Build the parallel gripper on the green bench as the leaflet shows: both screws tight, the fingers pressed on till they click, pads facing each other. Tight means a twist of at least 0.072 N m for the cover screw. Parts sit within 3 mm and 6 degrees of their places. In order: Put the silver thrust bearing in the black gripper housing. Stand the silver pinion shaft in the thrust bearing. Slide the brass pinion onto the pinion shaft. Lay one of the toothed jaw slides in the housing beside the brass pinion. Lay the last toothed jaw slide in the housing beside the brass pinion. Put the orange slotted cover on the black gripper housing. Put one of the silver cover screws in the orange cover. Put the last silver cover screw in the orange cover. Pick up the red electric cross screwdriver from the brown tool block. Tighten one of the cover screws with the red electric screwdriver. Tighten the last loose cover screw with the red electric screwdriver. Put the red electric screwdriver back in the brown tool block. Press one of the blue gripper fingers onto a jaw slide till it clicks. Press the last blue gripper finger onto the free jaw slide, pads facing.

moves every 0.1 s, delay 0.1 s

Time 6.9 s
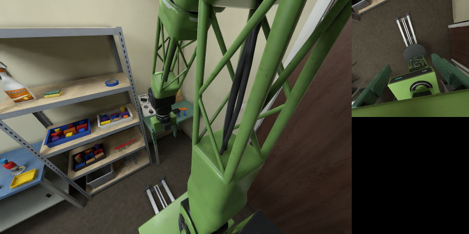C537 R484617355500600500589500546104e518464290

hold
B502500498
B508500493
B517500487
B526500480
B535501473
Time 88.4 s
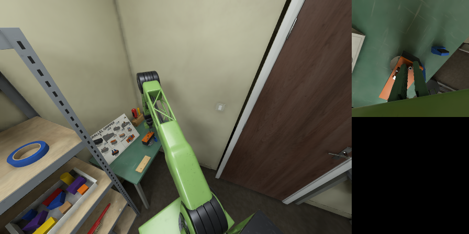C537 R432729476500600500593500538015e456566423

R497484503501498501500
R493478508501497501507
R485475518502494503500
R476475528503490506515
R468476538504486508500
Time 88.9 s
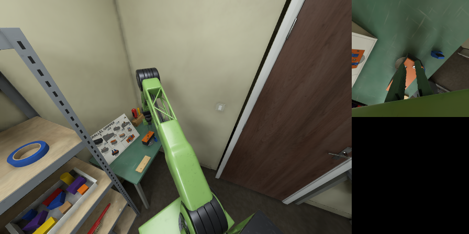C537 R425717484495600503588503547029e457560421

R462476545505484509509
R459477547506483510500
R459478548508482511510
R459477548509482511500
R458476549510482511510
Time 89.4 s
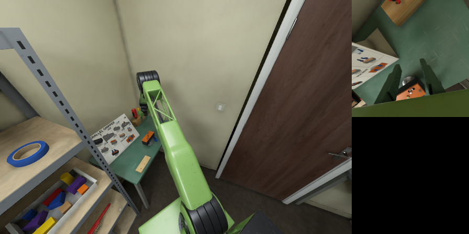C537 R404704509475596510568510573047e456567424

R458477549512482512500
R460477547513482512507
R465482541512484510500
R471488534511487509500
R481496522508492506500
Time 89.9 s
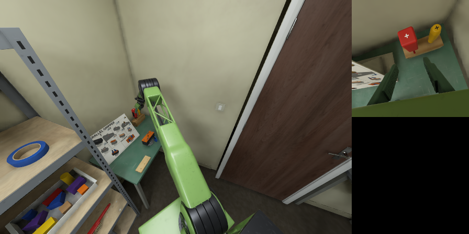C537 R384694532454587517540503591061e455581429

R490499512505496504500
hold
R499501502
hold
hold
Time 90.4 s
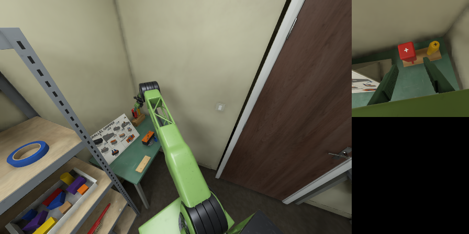C537 R381694535451585519537500593061e455585430

hold
hold
R499503500
R496507501
R492513503
R488519504
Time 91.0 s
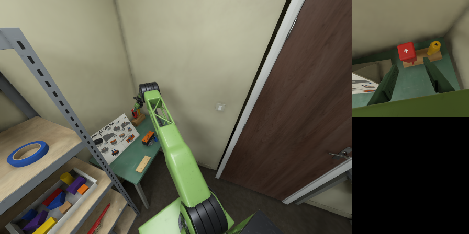C537 R380697536451585519537500593061e453588431

R486524505
R484525505501500501500
R485525505
R486522505
R489518504
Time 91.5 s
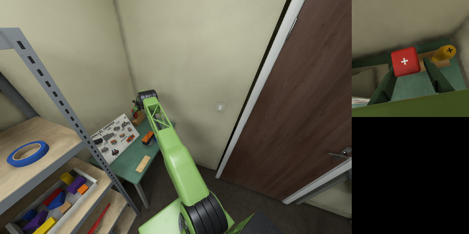C537 R372710538450584520537500593061e449604433

R492514503
R495508502
R497505501
hold
R500500501
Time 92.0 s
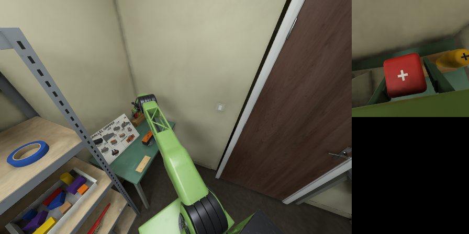C537 R369714539450584520537500593061e447610433

R500500501500500500471
hold
hold
R500499500
hold
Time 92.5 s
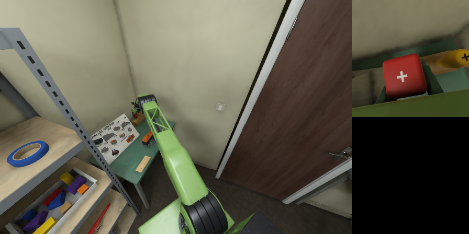C537 R369714539450584520537500593042e447610433

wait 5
R501498500
hold
hold
hold
R500494500
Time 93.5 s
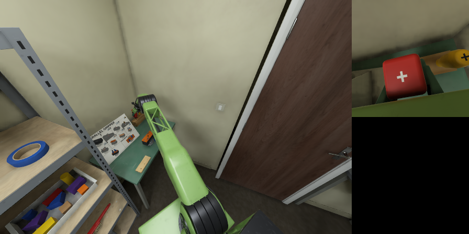C537 R369714539450584520537500593041e447610433

R501488500
R501479500
R501472500
R501465499
R502461498500501500500
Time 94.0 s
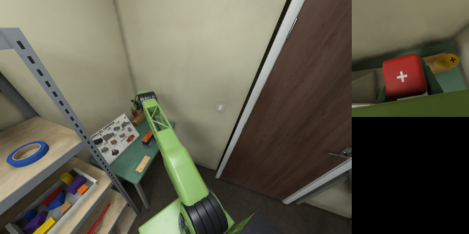C537 R370702539450584520537500593041e448601432

R505463495499502499500
R510468491498504498500
R520477481497509497500
R530485472497514495500
R538491464497516494500
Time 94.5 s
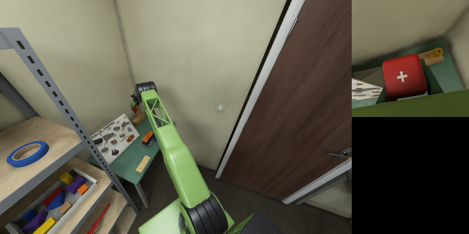C537 R378688531456587524550501587041e450577426

R541495461498517494500
R544497458499518495500
R545497456500518496500
R546497455501517497500
R546497456502516499500
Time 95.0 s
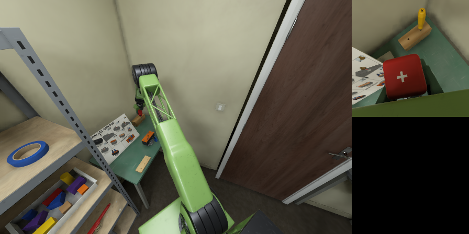C537 R401686509472589535575497566041e456549413

R542497459502515500500
R537498464502513501500
R534499466502511502500
R536499465502511503500
R536499465502510504500
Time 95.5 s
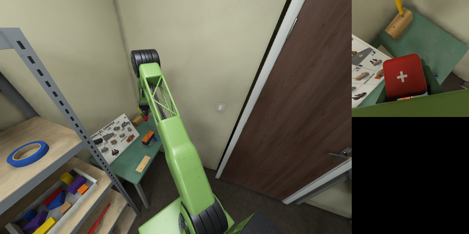C537 R422685489479587545589497546041e462533404

R529503472502508504500
R518505482501505503500
R508506491
R503504497500501500500
hold
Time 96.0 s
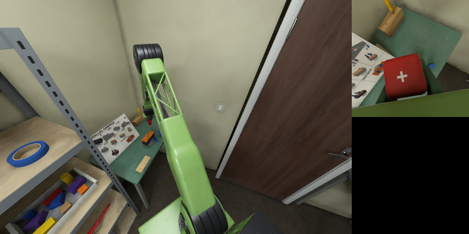C537 R430687480479585549592500539041e465530403

hold
hold
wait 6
R500502499
R500504499
R500506500
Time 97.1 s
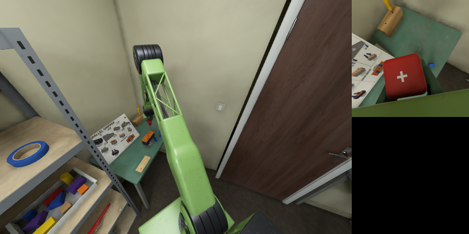C537 R430688480479585549592500539041e465531404

R500507500501501500500
R500506499
R499505499
R500503500
R500503500
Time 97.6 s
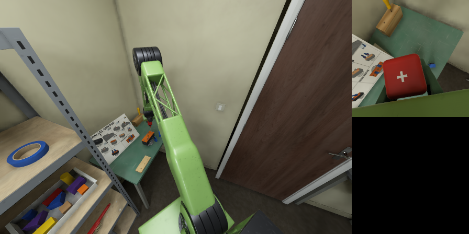C537 R430691480480584550593500538041e464533405

hold
hold
R500504500
hold
hold
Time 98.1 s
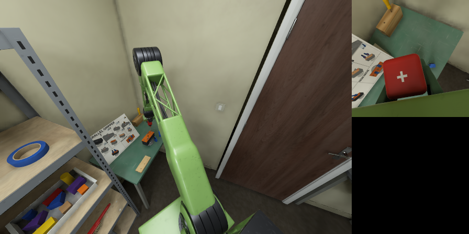C537 R430691480480584550593500538041e464533405

hold
hold
hold
hold
hold
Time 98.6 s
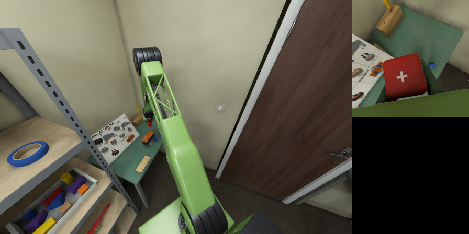C537 R430691480480584550593500538041e464533405

hold
hold
hold
hold
hold
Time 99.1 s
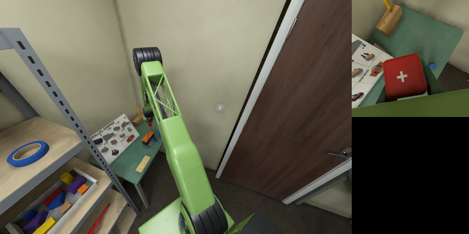C537 R430691480480584550593500538041e464533405

hold
R500503500
hold
hold
hold
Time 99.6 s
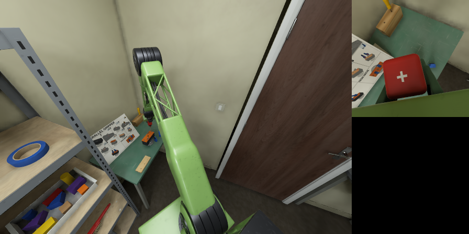C537 R430691480480584550593500538041e464533405

hold
hold
hold
hold
R501504500
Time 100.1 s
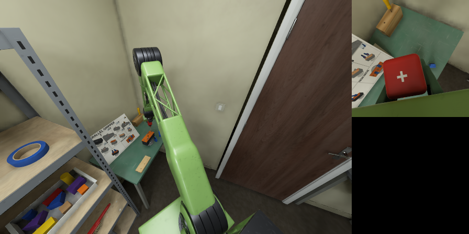C537 R430691480480584550593500538041e463533405

hold
hold
hold
hold
R500504499
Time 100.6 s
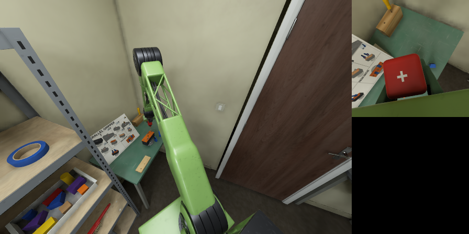C537 R430691480479584550593500538041e464533405

hold
hold
hold
hold
hold
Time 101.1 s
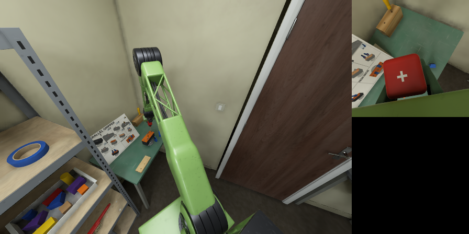C537 R430692480479584551593500538041e463533405

hold
hold
hold
hold
hold
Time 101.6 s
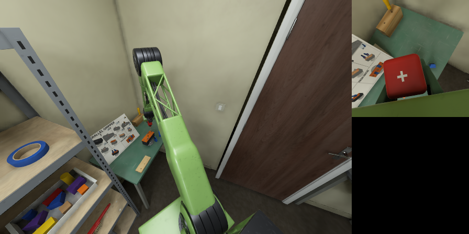C537 R430692480479584551593500538041e463533405

hold
hold
hold
hold
R501504499
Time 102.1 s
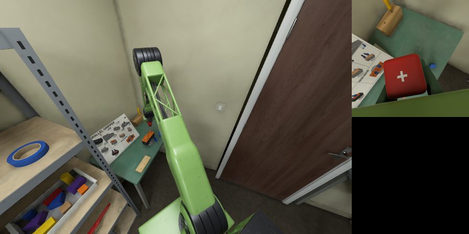C537 R430692480479584551592500538041e463533405

hold
hold
hold
hold
R501505500
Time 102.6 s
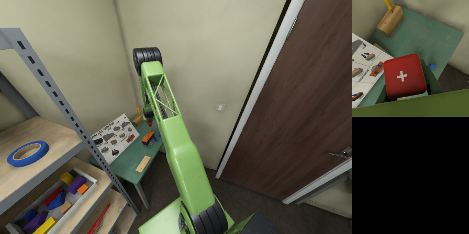C537 R430692480479583551592500539041e464533405

hold
hold
R502505499
hold
hold
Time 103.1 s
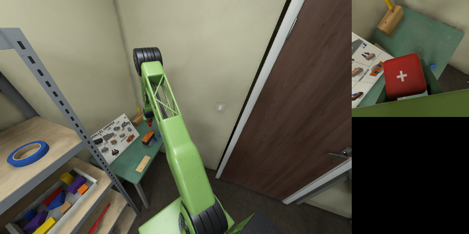C537 R430692480478583551592500540042e464533406

R502497499
R502489499
R501485498
R500481494
R496475485
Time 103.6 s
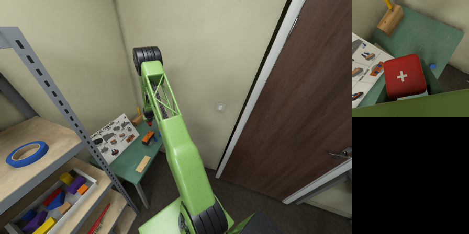C537 R430688479479584550592500538041e464530403

R492481474
R485493465
R482496456
R481500452
R483505458
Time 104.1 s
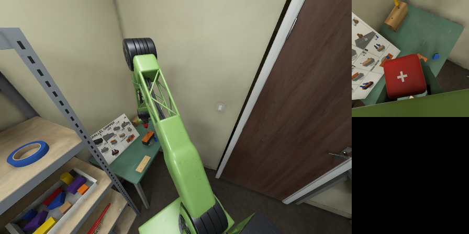C537 R422683460480584550593500538041e456522392

R488509469
R492508479
R496506490
R499504497
hold
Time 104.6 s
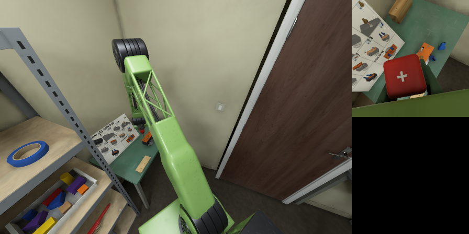C537 R418687450480584550593500538041e450524389

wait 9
R500500500
hold
hold
hold
R500502500
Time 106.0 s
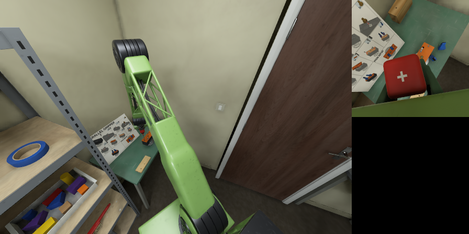C537 R418688450480584550593500538041e450524389

R500504500
R500506500500501500500
R500507500
R500506500
R500505500
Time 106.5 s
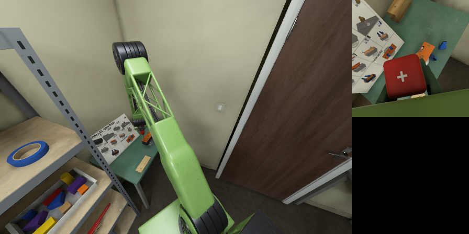C537 R418690450480584550593500537041e449526391

R501505500500500500500
R500506500
hold
hold
hold
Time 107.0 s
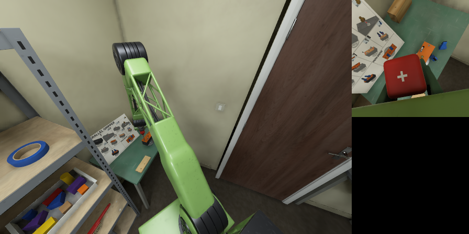C537 R418691450480584551593500537041e449527391

R500506500
R500506500
hold
hold
hold
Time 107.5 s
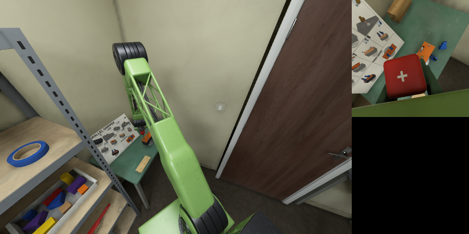C537 R418691450480584551593500537041e449527391

hold
hold
R500505500
R500505500
hold
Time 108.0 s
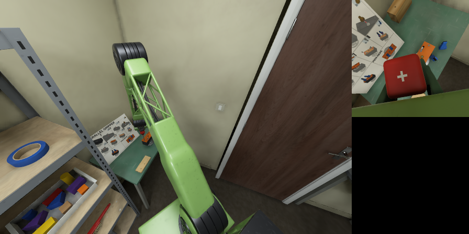C537 R418691450480584551593500537041e448527392

hold
hold
hold
hold
R500504500
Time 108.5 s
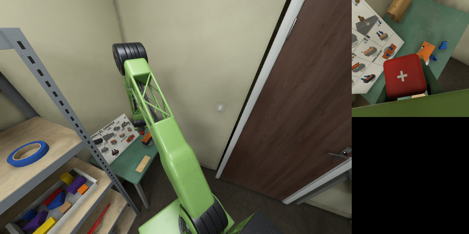C537 R418691450480584551593500537041e448527392

hold
hold
hold
hold
hold
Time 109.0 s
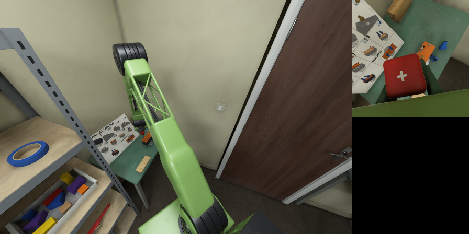C537 R418692450480584551593500537041e448527392

hold
hold
R501504499
hold
hold
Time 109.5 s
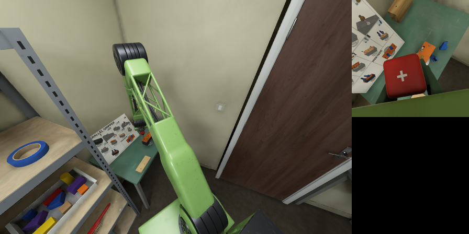C537 R418692450479584551592500538041e449527392

hold
hold
hold
hold
hold
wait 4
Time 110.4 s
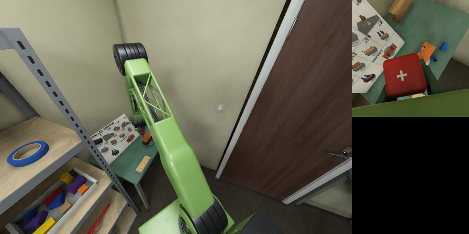C537 R418692450478583551592500538042e449528392

hold
hold
R501505499
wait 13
R501496499
R501489499
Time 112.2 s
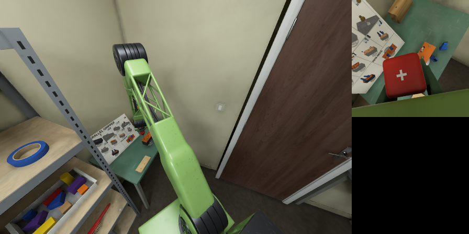C537 R418692450479583551592500538042e449528392

R500485500
R499482501
R495480509499499499500
R490491520498496498500
R482500536497494498500
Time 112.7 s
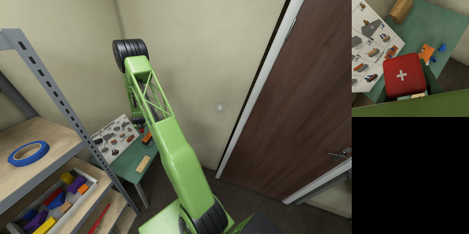C537 R416686455480585548592499540041e451524390

R477500545497492498500
R473502550497490498500
R473504551497490498500
R478503541498492499500
R483500530499493500500
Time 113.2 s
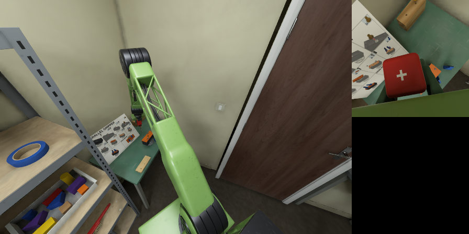C537 R403688479476589539584499554041e451535400

R485500523500494500500
R486501523499494501500
R482503532499492501500
R476503544498489501500
R472504552498487501500
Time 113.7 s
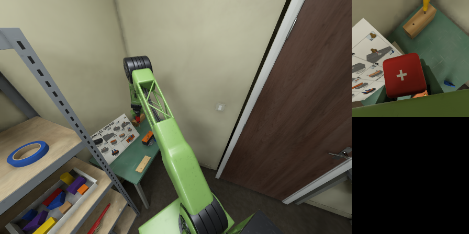C537 R393689496471590532575501566041e450547409

R470503554500486502500
R470502553501485503500
R470502553502484504500
R471504552503484505500
R473505549504485505500
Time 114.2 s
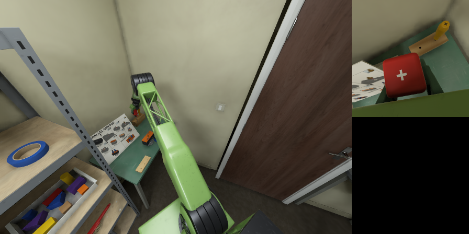C537 R377691525459588523553503585041e448574423

R477505540505487505500
R483506530505490504500
R490505519503494503500
R496505509502497502500
R499503503
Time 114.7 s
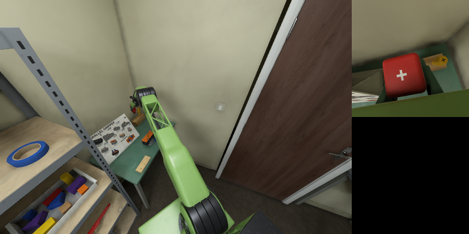C537 R369695539450584520539501592041e448596430

R500500500
hold
hold
hold
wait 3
R502500500500500501500
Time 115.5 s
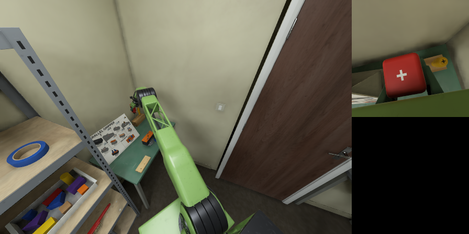C537 R369695539450584521539500592041e448596431

R502501500501500502500
R502502500
R501503499
R500507500
R500513500
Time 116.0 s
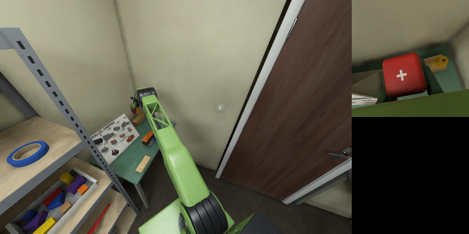C537 R370698539449583522539500592041e448596431

R500521500
R500527500
R500528500
R500525499
R500518499
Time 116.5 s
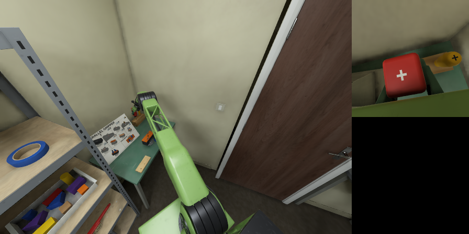C537 R369711539449583522539500592041e447606433

R501509499
R501502499
hold
hold
R500501500499500500520
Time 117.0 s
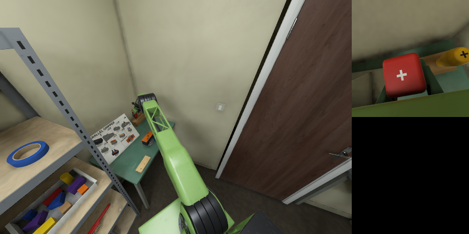C537 R369714539449583522539500592041e447608433

hold
hold
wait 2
R500500500
hold
hold
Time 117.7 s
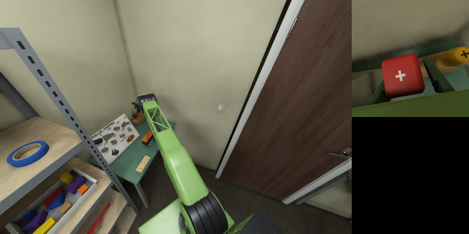C537 R369714539448583521539501592061e447608433

R502497499
R505493498
R508487497
R511482495
R513477494
